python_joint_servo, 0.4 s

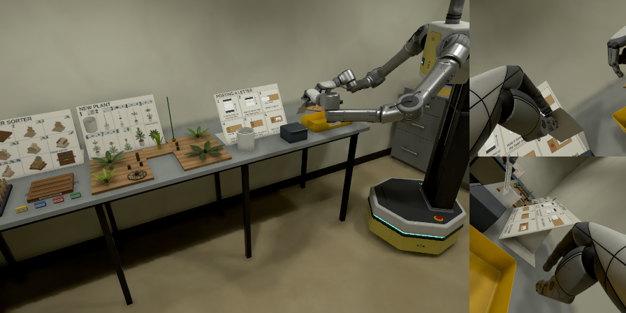R joints 33 26 -52 102 -9 -55 43, 692 -41 906, 50 -1 -87, 77 47 44, 8, tips 16 33 134, 17 67 135, 7 47 80, -11 43 71. L joints 34 47 -36 70 -39 36 91, 745 229 971, 41 -53 -74, -45 59 -67, 0, tips 17 -43 134, 18 -56 134, 7 -47 72, -11 -45 64. Torso joints 761. Base. Camera 712 1901 1530, 23 -85 -47, -97 -24 -5
right.servo_j([0.570, 0.456, -0.904, 1.783, -0.151, -0.955, 0.745])
right.gripper.move(0.008)
right.move_thumb(0.016, 0.033, 0.134)
right.move_index(0.017, 0.067, 0.135)
right.move_middle(0.007, 0.047, 0.080)
right.move_ring(-0.011, 0.043, 0.071)
left.servo_j([0.600, 0.825, -0.631, 1.219, -0.688, 0.625, 1.592])
left.gripper.move(0.000)
left.move_thumb(0.017, -0.043, 0.134)
left.move_index(0.018, -0.056, 0.134)
left.move_middle(0.007, -0.047, 0.072)
left.move_ring(-0.011, -0.045, 0.064)
torso.move(0.761)
base.move(0.000, 0.000, 0.000)

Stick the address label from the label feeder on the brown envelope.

right.servo_j([0.571, 0.455, -0.905, 1.782, -0.151, -0.955, 0.745])
right.move_thumb(0.015, 0.033, 0.134)
right.move_index(0.016, 0.068, 0.135)
right.move_ring(-0.011, 0.043, 0.072)
left.servo_j([0.600, 0.825, -0.630, 1.218, -0.687, 0.626, 1.591])
left.move_thumb(0.015, -0.046, 0.133)
left.move_index(0.018, -0.055, 0.134)
base.move(-0.009, -0.111, -0.005)
